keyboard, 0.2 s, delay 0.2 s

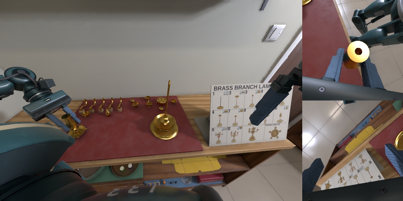R 260 145 110, 0 100 0, -90 0 44, 110. L -291 294 242, 63 72 -29, -42 -1 -91, 30. Base. Head 26 37. Camera 488, 0 60 80, 100 0 0

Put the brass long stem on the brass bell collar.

L> d41 r19 w9 x30
